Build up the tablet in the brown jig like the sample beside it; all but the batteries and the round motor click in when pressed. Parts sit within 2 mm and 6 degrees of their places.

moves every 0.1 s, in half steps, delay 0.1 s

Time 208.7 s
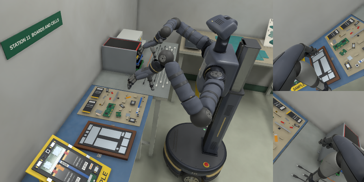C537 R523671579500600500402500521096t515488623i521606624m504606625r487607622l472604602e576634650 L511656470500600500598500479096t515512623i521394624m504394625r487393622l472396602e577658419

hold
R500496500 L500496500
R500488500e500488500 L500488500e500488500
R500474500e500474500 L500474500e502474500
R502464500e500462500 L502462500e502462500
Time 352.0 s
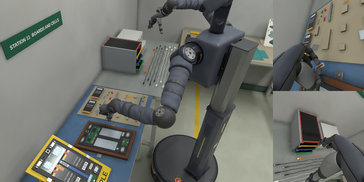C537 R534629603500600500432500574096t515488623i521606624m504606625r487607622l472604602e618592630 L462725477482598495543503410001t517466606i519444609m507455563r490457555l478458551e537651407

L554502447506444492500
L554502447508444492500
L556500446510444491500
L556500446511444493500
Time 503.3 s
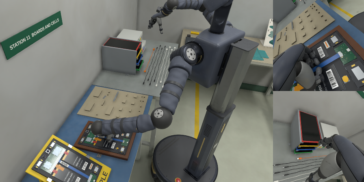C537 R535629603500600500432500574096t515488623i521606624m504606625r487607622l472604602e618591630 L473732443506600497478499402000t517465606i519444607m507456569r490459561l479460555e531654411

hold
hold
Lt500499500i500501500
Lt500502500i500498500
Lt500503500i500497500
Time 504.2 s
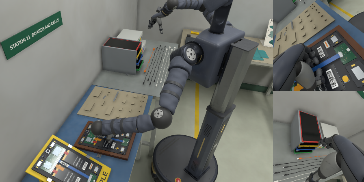C537 R535629603500600500432500574096t515488623i521606624m504606625r487607622l472604602e618591630 L473732443506600497478499402006t517469606i518440607m506456569r490459561l479460555e531654411

hold
hold
L502490500498500500500t499508501i498487500m500500502r500500502l500500502
L505480497497500503500t499516503i497476501r500501503l500501503
L507482494497500503500t497519510i497477511m500501504
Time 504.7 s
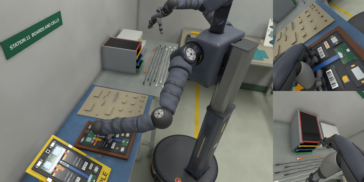C537 R534629603500600500432500574096t515488623i521606624m504606625r487607622l472604602e618591630 L473731443506600496478498402016t517474607i517431608m506456570r490459562l478460557e532653410

L510492491497500503500t498515511i499488511m500501504r500500502l501501502
L512494489497500503500i500496509m500500503r500500502
L515490486495500503500e524498490
L519488483495500503500t500501502e533508492
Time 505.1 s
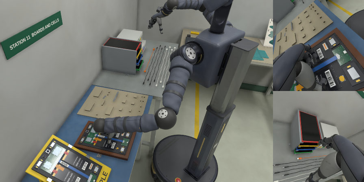C537 R535629603500600500432500574096t515488623i521606624m504606625r487607622l472604602e618591630 L475728441504600494478495402043t514492618i515413619m506457574r490460565l479461559e535651408

L520486481497500503500r500500501e534516496
L520486481497500503500e537520500
L520486481495500503500e537520502
L520492481495500503500e536522504
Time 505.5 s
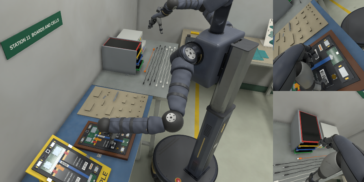C537 R535629603500600500432500574096t515488623i521606624m504606625r487607622l472604602e618592630 L479725437501600491479491403043t515493620i515413620m506456574r490460566l479461559e543654407

L520498481497502503500e531514503
L520500481497502503500e529508500
L520500479497500503500e529506500
L518500481495500503500e529508502
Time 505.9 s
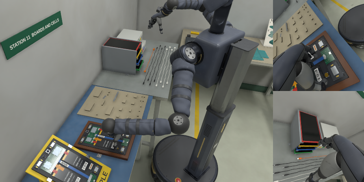C537 R535629603500600500432500573096t515488623i521606624m504606625r487607622l472604602e618592630 L483725432498599488478488403043t515493620i515413620m506456574r490460566l479461559e550657407

L517500484495500503500e526510504
L512506491
L503512497
L500520500
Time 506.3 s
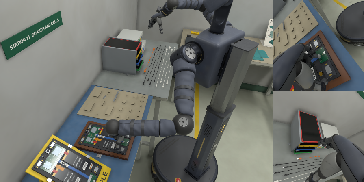C537 R535629603500600500432500573096t515488623i521606624m504606625r487607622l472604602e618592630 L486726430497599485479485404043t515493620i515413620m506456574r490460566l479461559e555659408

L500526500
L500522500
L501520496
Li500496502
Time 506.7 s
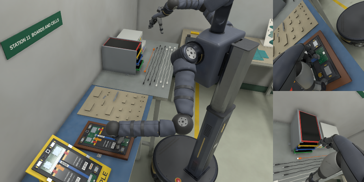C537 R535629604500600500432500574096t515488623i521606624m504606625r487607622l472604602e618592630 L486727431496599487478486403041t515493620i515417619m506456574r490460566l479461559e554660409

Li500495502
Li500495502
L501504494i500494502
L499486494
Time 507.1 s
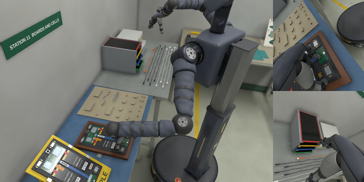C537 R535629603500600500432500574096t515488623i521606624m504606625r487607622l472604602e618592630 L486727430497599487478487403042t514493620i515415619m506456574r490460566l479461559e554661409

L482480500
L461480509i500501500
L438488516i500503500
L419496521i500503499
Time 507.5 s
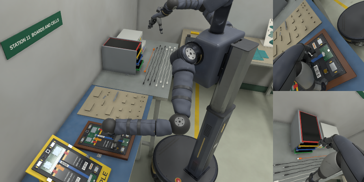C537 R535629603500600500432500573096t515488623i521606624m504606625r487607622l472604602e618592630 L481724431497599485479485403044t515493620i515411621m506456574r490460566l479461559e551659408

L408500521
L406500521
L408500521
L411500522
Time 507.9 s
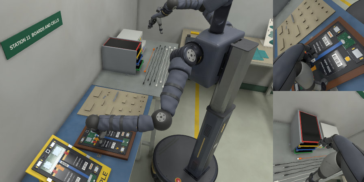C537 R534629603500600500432500574096t515488623i521606624m504606625r487607622l472604602e618592630 L461724435497599485479485404043t515493620i515413620m506456574r490460566l479461559e532659413

L424502519
L443506513
L469510507
L490512502
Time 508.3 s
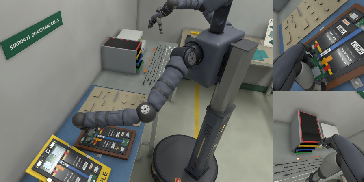C537 R534629603500600500432500574096t515488623i521606624m504606625r487607622l472604602e618592630 L447725439497599485479485404043t515493620i515413620m506456574r490460566l479461559e516657422

L500516500
L502524500
L502526500
L502534498
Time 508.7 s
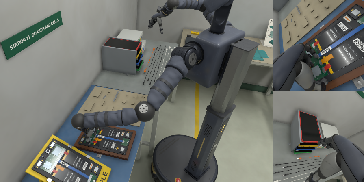C537 R535629603500600500432500574096t515488623i521606624m504606625r487607622l472604602e618591630 L446727439496599486479485403042t515493620i516415619m506456574r490460566l479461559e513658424

L501534496i499497502
hold
Li499494504
Li499493504
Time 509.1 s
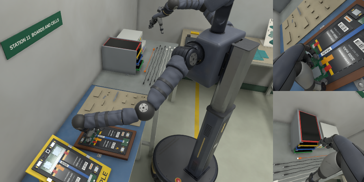C537 R536629603500600500432500574096t515488623i521606624m504606625r487607622l472604602e618592630 L446728440496599488478487403041t514493620i516417618m506456574r490460566l479461559e513658425

Lt501499498i499496500
L500516492t501492490i500508489
L501496494t502488487i501509489
L499476496t501490490i502510492
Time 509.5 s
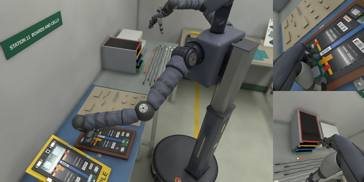C537 R535629603500600500432500574096t515488623i521606624m504606625r487607622l472604602e618592630 L446728440497599487478487403037t515490617i515418616m506456574r490460566l479461559e513659425

L502466500t501491496i501507498
L521470501500500500500t501490499
L539478501503500495500i501505500
L559490499506500492500t500498500i500501500e544500467
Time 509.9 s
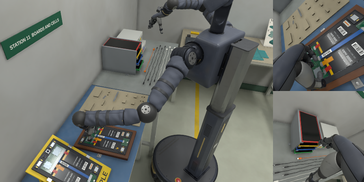C537 R535629603500600500432500574096t515488623i521606624m504606625r487607622l472604602e618592630 L449722439497599486479486403016t517475607i517431608m506456574r490460566l479461559e516657422

L576498499508500490500t500504499i501504499m500500498r500500498l500500499
L586500499509500488500t500501500i500503500m499500500r501500500l500500501
L588498500509500488500t500498500m500500501r500500501l500500501
L589506502509502488500r500500501l500500501
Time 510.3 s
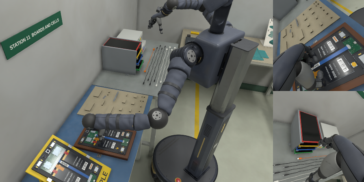C537 R534629603500600500432500573096t515488623i521606624m504606625r487607622l472604602e618592630 L465722439505600492478493403014t517475607i518435608m506456573r490460565l479461559e528658415

L586518501508502488500t500499499i500502499m500500499r500500499l500500499
L572530500508500490500t500499500i500500499m499500500r499500500l501500500
L553536500506500492500t500499499i500502499m500500499r500500499l500500499
L531526501t501499500i500499500m500500501r500500501l500500501
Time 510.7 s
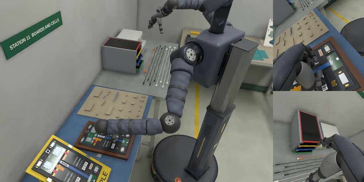C537 R535629603500600500432500574096t515488623i521606624m504606625r487607622l472604602e618592630 L482726440512599498477501403011t517472606i518435607m506456574r490460566l479461559e542661412

L510510500
L500502500500500498500i500499501
hold
L500500500l500500499
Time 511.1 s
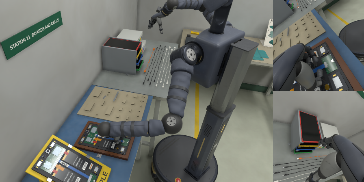C537 R535629603500600500432500574096t515488623i521606624m504606625r487607622l472604602e618592630 L485728440514599498477501403011t518471606i518435608m506457574r490460566l478461560e544663412

L502508500
L504518501
L502518502
L500512500502500500500
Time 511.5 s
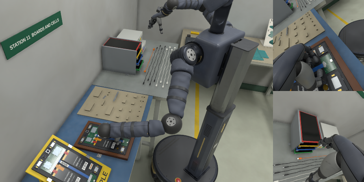C537 R535629603500600500432500574096t515488623i521606624m504606625r487607622l472604602e618592630 L485731440514599498477502403011t518471606i518435608m506457574r490460566l478461559e544663412

hold
L500502500
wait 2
Lt500498500i500503500
Lt500495500i501505500
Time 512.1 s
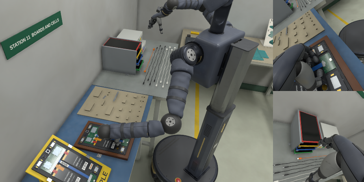C537 R535629603500600500432500574096t515488623i521606624m504606625r487607622l472604602e618592630 L485732440514599499477502403010t518471606i518435608m506457574r490460566l478461559e543664413

Li501505500
Li501505500
Li500505500
Lt500499500i500505500
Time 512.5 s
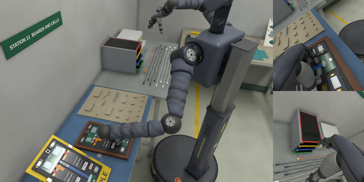C537 R535629603500600500432500574096t515488623i521606624m504606625r487607622l472604602e618592630 L485732440514599499477502403003t518467606i519440608m506457574r490460566l478461559e543664413

Lt500498500i500501499
Lt500497500
Lt500497500i500499499
Lt500497500
Lt500497500
Lt500501499i500501499
Lt500499498i500504498m500500499r500500498
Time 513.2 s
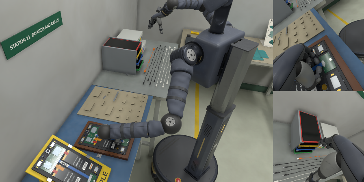C537 R534629603500600500432500574096t515488623i521606624m504606625r487607622l472604602e618592630 L485732440514599499477502403000t518463607i519441608m506456574r490460566l478461559e543664413

Lt500496496i501507496m500500497r500500497l501500497
Lt501493496i502508496r500500497
Lm500500497r500500497l501499497
Lt501492496m500500497r500500497l501499497
Lm500500497r500500497
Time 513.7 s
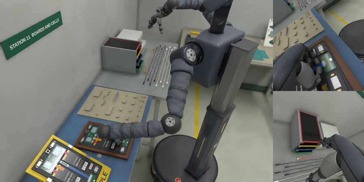C537 R534629603500600500432500574096t515488623i521606624m504606625r487607622l472604602e618592630 L485732440514599499477502403000t518464606i519443608m506456571r490460563l479461556e543664413

Lm500500497r500500497l500500498
Lm500500497r500500497l500500498
hold
Lm500500497r500499498l500499498
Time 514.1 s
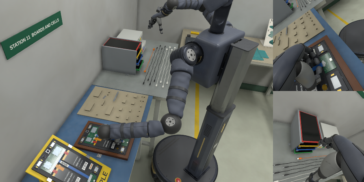C537 R534629603500600500432500574096t515488623i521606624m504606625r487607622l472604602e618592630 L485732440514599499477502403000t518464606i519443608m506456567r490460559l479460553e543664413

L502498500
hold
Lm500499498r499499499l500499499
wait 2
L501498504r500498499
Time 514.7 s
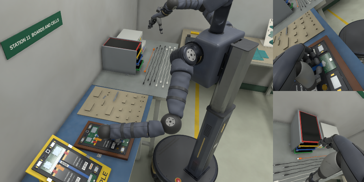C537 R534629603500600500432500574096t515488623i521606624m504606625r487607622l472604602e618592630 L485732440514599499477502403000t518464606i519443608m506455563r490459557l478458551e544664413

L501498506
L504500507
L504500507
L504500507
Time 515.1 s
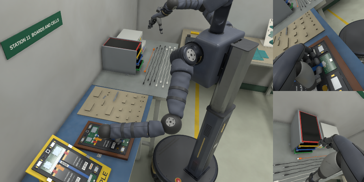C537 R534629603500600500432500573096t515488623i521606624m504606625r487607622l472604602e618592630 L485732440514599499477502403000t518464606i519443608m506455563r490457556l478458551e544664413

L504500507
hold
hold
hold
L500498502
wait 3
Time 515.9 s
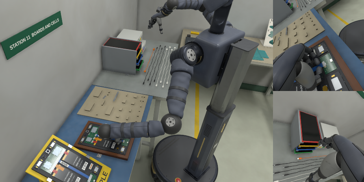C537 R534629603500600500432500574096t515488623i521606624m504606625r487607622l472604602e618592630 L486732441514599499477502403000t518465606i519444608m506455563r490457556l478458551e544664413

L500500500
hold
L500498502
hold
Lt500494497i500504498
Lt500498499i500501499
Lt500501500i500499500
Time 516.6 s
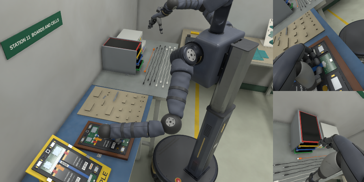C537 R535629603500600500432500574096t515488623i521606624m504606625r487607622l472604602e618592630 L486732440514599499477502403000t518465607i519444608m506455563r490457556l478458551e544664413

Lt500503500i500497500
Lt500504501i500496500
Lt500505500i500494500m500500501
Lt500503500i499495500m500501505r500500503l500501501
Lm500500506r500501504l501502505
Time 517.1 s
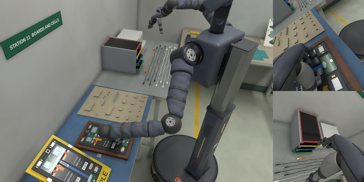C537 R535629603500600500432500574096t515488623i521606624m504606625r487607622l472604602e618592630 L486732441514599499477502403006t518469607i519440608m506455563r490457556l478458551e544664413

Lm500500506r500502507l500502504
Lt499500500i499499500m500500506r500501504l500501503
Lm500501505r500500503l501502503
Lr500500502l501501503
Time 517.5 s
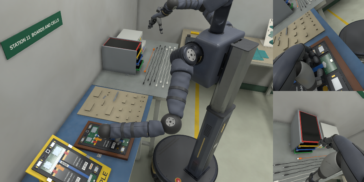C537 R535629603500600500432500574096t515488623i521606624m504606625r487607622l472604602e618592630 L485732441514599499477502403009t518470607i518436608m506456571r490459562l478461555e544664413

Lr500500502
hold
Lr500501501l500500501
L502496502t500505500i500496500r500501501
L502484502t499513500i499487499l500499501
